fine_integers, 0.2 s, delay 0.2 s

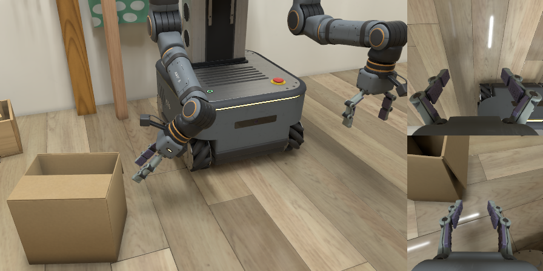R 269 -359 114, -26 -63 -73, -95 30 7, 56. L 422 217 226, 0 0 -100, 0 -100 0, 106. Camera 1046 -475 669, -81 31 -51, 35 94 1
26874,-35913,11381,14741,-19571,4948,5586,42229,21702,22572,-31406,5,29,10600

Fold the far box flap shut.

25337,-39177,11488,14892,-19465,4927,5588,42232,21693,22579,-31405,5,13,10600
